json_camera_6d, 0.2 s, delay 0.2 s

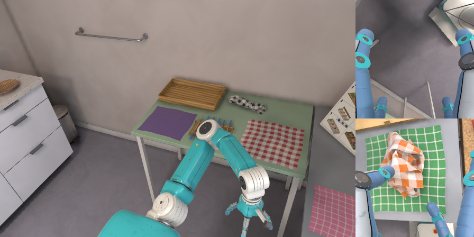R 358 700 591, 58 66 47, -79 60 14, 64, tips 0 -43 123, 92 0 112, 0 34 124, -92 0 112. L 241 345 926, 9 78 62, -41 60 -69, 126, tips 0 73 123, 73 0 123, 0 -73 123, -73 0 123. Base. Camera 1095, -9 -78 -62
{"right": {"position": [0.358, 0.700, 0.591], "rotation": [0.189, 0.449, -0.873, -0.789, 0.598, 0.137], "gripper": 0.064, "thumb": [0.000, -0.043, 0.123], "index": [0.092, 0.000, 0.112], "middle": [0.000, 0.034, 0.124], "ring": [-0.092, 0.000, 0.112]}, "left": {"position": [0.241, 0.345, 0.926], "rotation": [0.909, 0.194, -0.368, -0.407, 0.600, -0.689], "gripper": 0.126, "thumb": [0.000, 0.073, 0.123], "index": [0.073, 0.000, 0.123], "middle": [0.000, -0.073, 0.123], "ring": [-0.073, 0.000, 0.123]}, "base": [0.000, 0.000, 0.000]}

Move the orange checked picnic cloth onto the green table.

{"right": {"position": [0.353, 0.718, 0.606], "rotation": [0.159, 0.512, -0.844, -0.786, 0.584, 0.206], "gripper": 0.043, "thumb": [0.000, -0.033, 0.122], "index": [0.095, 0.000, 0.109], "middle": [0.000, 0.023, 0.121], "ring": [-0.095, 0.000, 0.109]}, "left": {"position": [0.241, 0.345, 0.926], "rotation": [0.909, 0.194, -0.368, -0.407, 0.600, -0.689], "gripper": 0.126, "thumb": [0.000, 0.073, 0.123], "index": [0.073, 0.000, 0.123], "middle": [0.000, -0.073, 0.123], "ring": [-0.073, 0.000, 0.123]}, "base": [0.000, 0.000, 0.000]}
